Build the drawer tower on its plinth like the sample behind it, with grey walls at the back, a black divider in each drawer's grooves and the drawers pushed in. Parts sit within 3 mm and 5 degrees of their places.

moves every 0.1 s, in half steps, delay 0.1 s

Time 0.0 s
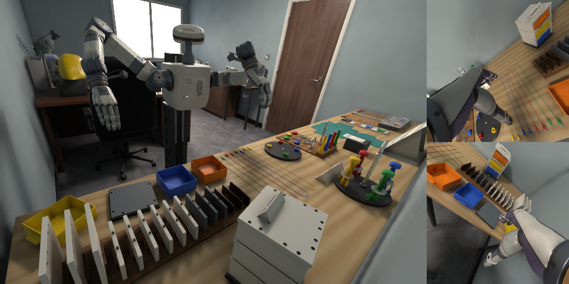C526 R404575432500600500562500422096t515488623i521606624m504606625r487607622l472604602e357494518 L547549457500600500438500578096t515512623i521394624m504394625r487393622l472396602e568533545

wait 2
Li501500500r500511501l500502501
Li502500500m501500500r500542494l502524507
Li502500500m502500500r502564467l506554496
Lr503552448l507561468
Lr502523455l504538454
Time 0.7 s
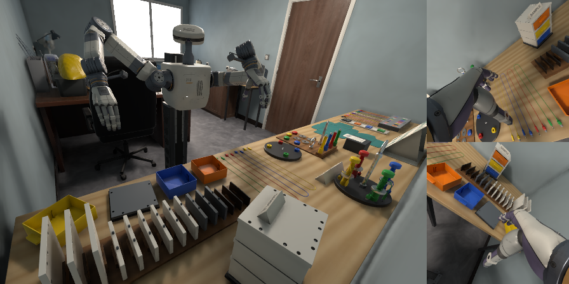C526 R404575432500600500562500422096t515488623i521606624m504606625r487607622l472604602e357494518 L547549457500600500438500578096t515512623i523395624m505394625r488437614l474422609e568533545

Li501500500r501503476l502512463
Ll500500483
Lr500499497
R500494500 L500494500r500500498
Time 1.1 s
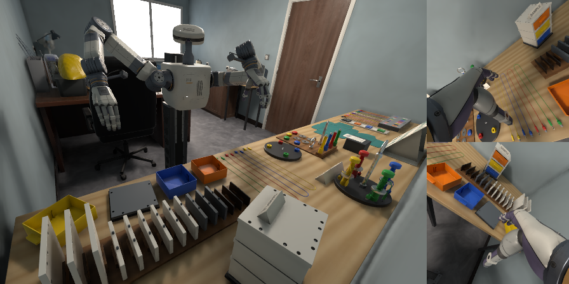C526 R404575432500600500562500422096t515488623i521606624m504606625r487607622l472604602e357494518 L547549457500600500438500578096t515512623i524395624m506394625r490460568l478461562e568533545

R500480500e500482500 L500480500e500482500
R500464500e500464500 L500464500e500464500
R500454500e500454500 L500454500e500454500
R500456502e500456500 L500456502e500456500
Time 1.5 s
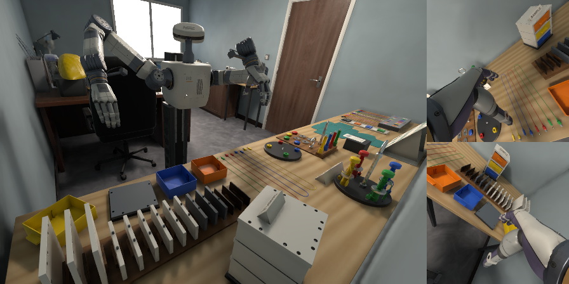C526 R404571432500600500562500422096t515488623i521606624m504606625r487607622l472604602e357490518 L547545457500600500438500578096t515512623i524395624m506394625r490460566l478462560e568529545

R500466500e500460498 L500466500e502464500
R500482498 L500482500e502480502
hold
R500502500
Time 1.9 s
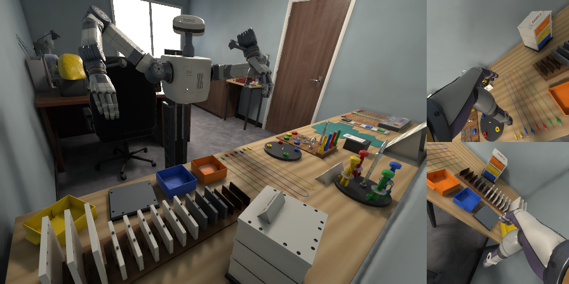C526 R404564432500600500562500422096t515488623i521606624m504606625r487607622l472604602e357483518 L547537457500600500438500578096t515512623i524395624m506394625r490460566l478462560e568522545

hold
hold
R504526516502490502500t500504501i500496501m500495500r500495500l500497502 L517518510500494502500t500496501i500506501m500505500
R507554529504480504500t500512501i500488501m500488500r500488500l500491505 L538540518500486504500t500488501i500515501m500512500
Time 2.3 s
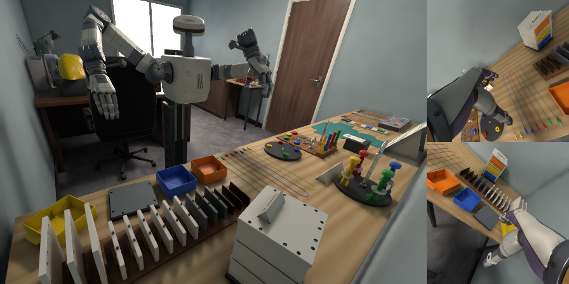C526 R404564432500600500562500422096t515488623i521606624m504606625r487607622l472604602e357483518 L547538457500600500437500578096t515512623i524395624m506394625r490460566l478462560e568522545

R513578545504470504500t500511501i500486501m500488500r500488500 L560560529500480504500t500489501i500514501m500512500
R518588552504464504500t500513500i500488500m500488500r500488500l501491504 L568566534500478504500t500487500i500511500m500512500
R525592562504460502500t500512500i500489500m500488500r500488500l501490503 L571572542500476504500t500488500i500511500m500512500
R529590563504460500500t500512500i500489500m500488500r500488500l500490502e469558477 L570570544500476504500t500487500i500511500m500512500
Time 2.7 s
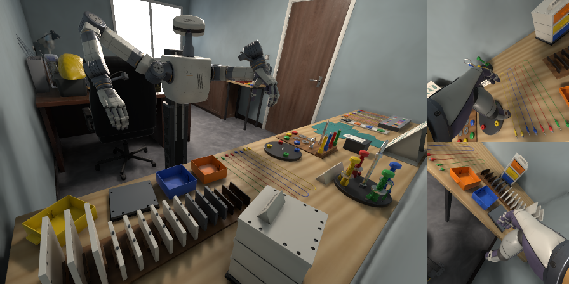C526 R406581442497600503578504438073t515503624i521590626m504591625r488591622l472594608e353490515 L560550463497600500427498568073t515498624i524411626m506409625r490460566l478462560e575529551

R537586562500458496500t500513500i500489500m500488500r500488500l500486501 L570570546500476502500t500487500i500511500m500512500e536536550
R544582563497456494500t500511500i500489500m500488500r500488500l500488500 L568568549502478502500t500489500i500512500m500512500e534532552
R550576567495454491500t500510500i500488500m500488500r500488500l500488500 L566568551502478500500t500490500i500512500m500512500
R556572566493454489500t500509500i500494500m500493500r500495500l500495500 L567566553500478500500t500491500i500513500m500512500
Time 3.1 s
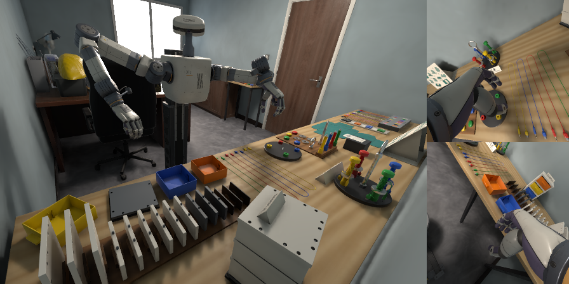C526 R415599455499600502593501464043t515517624i521575626m504576625r488576622l473577609e347502510 L574565473495600500417496555043t515483624i524426626m506424625r490460566l478462560e583537561

R564566565488454487500t500504500i500494500m500495500r500495500l500495500 L565564557500478498500t500491500i500506500m500511500
R570562562486454485500t500503500m500497500r500497500 L563562559502478498500t500490500i500505500m500505500
R575554560484454482500m500499500 L561562561502478496500t500497500m500504500e519526558
R579550559482456480500t501509498i500494499m500497499 L559558562502480496500t500496500e517520558
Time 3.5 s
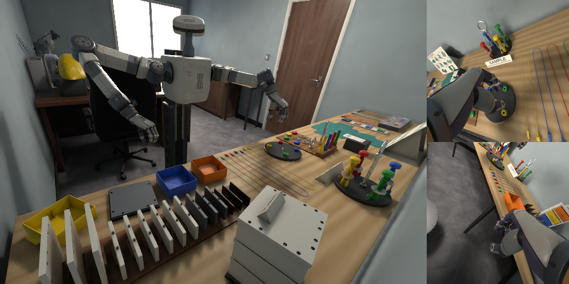C526 R429612468510599495599490497030t515523625i521568626m504569625r488569622l472571609e345515502 L587578485496600499409497541021t515472625i524436626m506435625r490460566l478462560e588545573

R583544559477458478500t500503499i500498499m500499499 L551548557502484496500t500498499i499503499m500503499l501499499e514514555
R587540556473458479500t500501500i500501500m500499500 L537536544502488496500t500492498i499505498m500504498r500500498l501499498
R591534552471460477500 L521520524t500499500i500500499m501500500r500500499l501500500
R595528551469462477500t500498501 Li500498501r500500501
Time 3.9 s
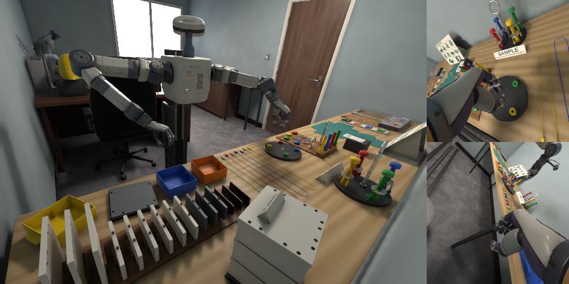C526 R447621480528595483593478530025t515527624i521566625m504568625r488569622l472571609e347530491 L597587496500600500405500531012t515467623i523440624m506439624r490460565l479461559e591548584

R596522549467464478500 Lm500498501r500500501l500500501
R596520549465464478500
R598514547463466478500
R600510547461468480500
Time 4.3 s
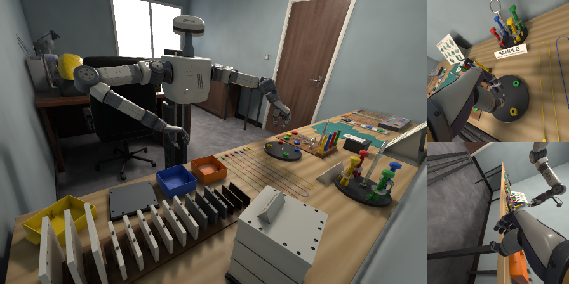C526 R468626489549583472577474559027t515526624i521567625m504568625r488569622l472571609e358544476 L597587496500600500405500531017t515469624i523437626m506437625r490460566l479461560e591549585

R600506547460470483500
R601504551459470481500
R601498551458470481500
R599494553458472483500
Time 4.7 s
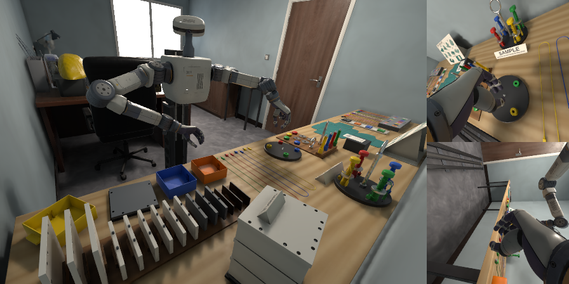C526 R489626499566566463559486579027t515526625i521567625m504568625r488569622l472571609e380555460 L597587496500600500405500531017t515469624i523437626m506437625r490460566l479461560e591549585

R595490553458472485500
R593488556458474485500e650512473
R593484558458474485500e657502486
R591480560458474487500e657492498
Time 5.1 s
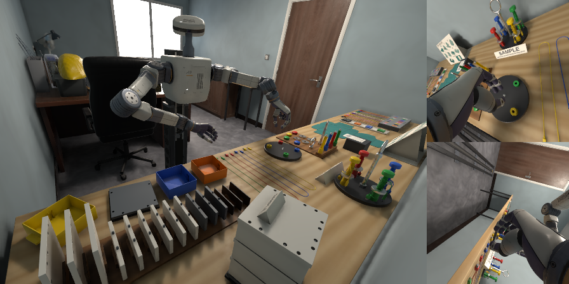C526 R510624510579545460542507591027t515526625i521567625m504568625r488569622l472571609e410561452 L597587496500600500405500531017t515469624i523437626m506437625r490460566l479461560e591549585

R588476562458476487500e652486511 L500500502500498500500
R584472565460476486500e645476521
R578468567460476488500e641466534
R575466570460478488500
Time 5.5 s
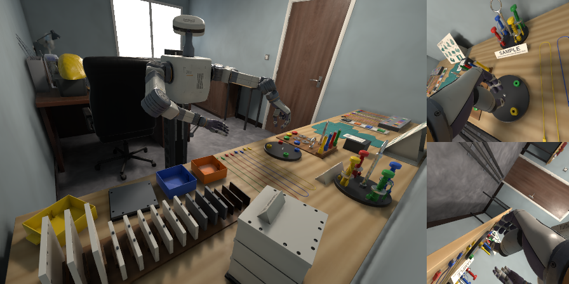C526 R529618523590526464527531591027t515526625i521567625m504568625r488569622l472571609e442558453 L597587496500600500405500530017t515469624i523437626m506437625r490460566l479461560e591548585

R571462574460478488500e610476548 L500500500
R569458577461478490500e586492546
R563456577461478490500e572502548
R557456578463478490500e566502549
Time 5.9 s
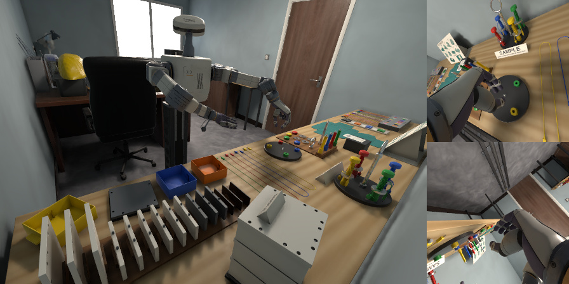C526 R544609539596510474517555582027t515526625i521567625m504568625r488569622l472571609e465553463 L597587496500600500405500530017t515469624i523437626m506437625r490460566l479461560e591548585

R546460567469482492500e551502540
R534466552475486493500e536508534 L500500500
R518480530485492496500e518508518
R505494511e504504504
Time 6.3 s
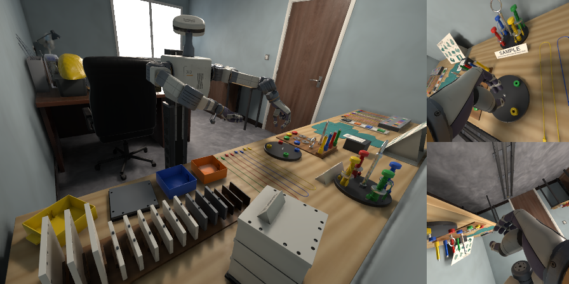C526 R553601552599500484511570570027t515526625i521567625m504568625r488569622l472571609e477554471 L597587496500600500405500530017t515469624i523437626m506437625r490460566l479461560e591548585

Re500500500
hold
hold
B500497495
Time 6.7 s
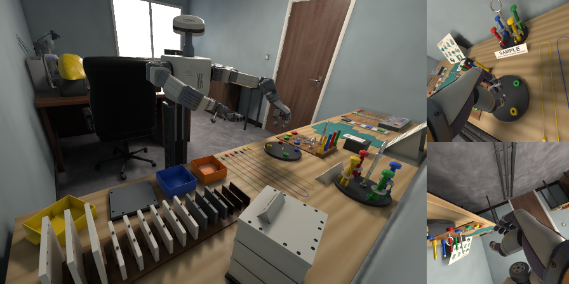C526 R553601552599500485511571570027t515526625i521567625m504568625r488569622l472571609e478554472 L597587496500600500405500530017t515469624i523437626m506437625r490460566l479461560e591548585

B500492486
B500485475
B500478465
B500472455
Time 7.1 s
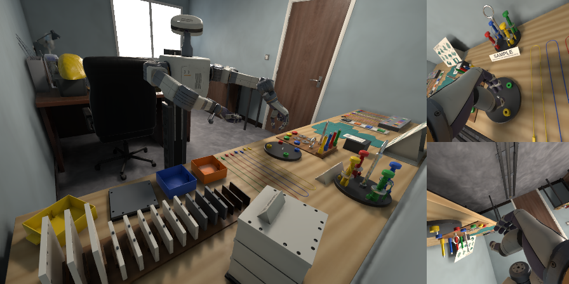C526 R549601545598500480514571569027t515526625i521567625m504568625r488569622l472571609e471554470 L590588486500600500406500535017t515469624i523437626m506437625r490460566l479461560e589549578

B502467447
B504462440
B505456432
B508452427
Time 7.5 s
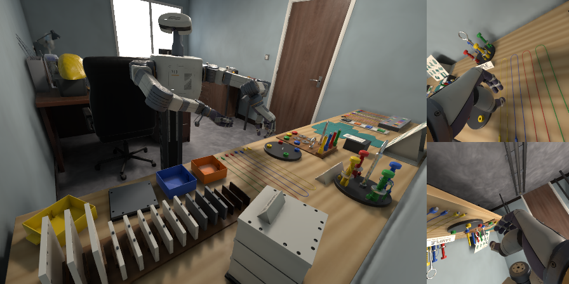C526 R530601521593500464525571566027t515526625i521567625m504568625r488569622l472571609e443554460 L561588456500600500413500550017t515469624i523437626m506437625r490460566l479461560e576548549

B512450423
B515450420
B518449418
B521450419
